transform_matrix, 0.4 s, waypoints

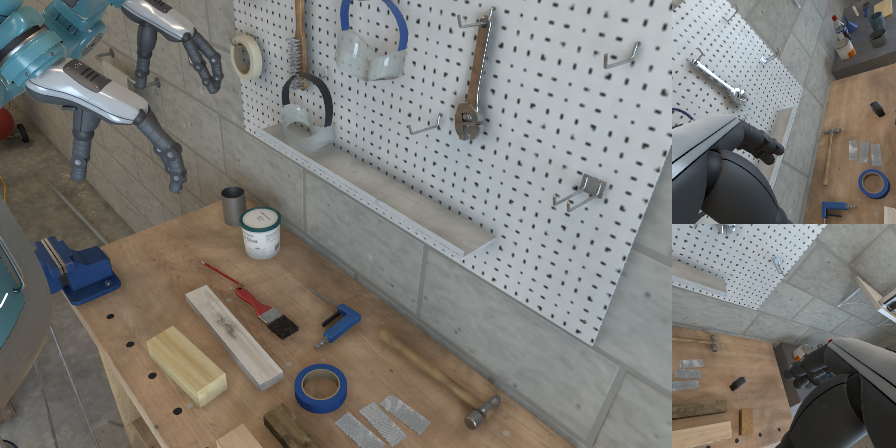R 340 67 660, 0 0 -100, 100 0 0, 96, tips 15 -12 123, 21 106 124, 4 106 125. L 301 358 658, 0 0 -100, -100 0 0, 96, tips 15 12 123, 21 -106 124, 4 -106 125. Camera 626 -468 980, -7 82 -57, 100 9 1
right matrix: -0.001 1.000 0.000 0.340 1.000 0.001 0.000 0.067 0.000 0.000 -1.000 0.660; gripper: 0.096; thumb: 0.015 -0.012 0.123; index: 0.021 0.106 0.124; middle: 0.004 0.106 0.125
left matrix: 0.003 -1.000 0.001 0.301 -1.000 -0.003 -0.002 0.358 0.002 -0.001 -1.000 0.658; gripper: 0.096; thumb: 0.015 0.012 0.123; index: 0.021 -0.106 0.124; middle: 0.004 -0.106 0.125

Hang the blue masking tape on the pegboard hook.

right matrix: -0.001 1.000 0.000 0.340 1.000 0.001 0.000 0.068 0.000 0.000 -1.000 0.614
left matrix: 0.003 -1.000 0.001 0.301 -1.000 -0.003 -0.002 0.358 0.002 -0.001 -1.000 0.612
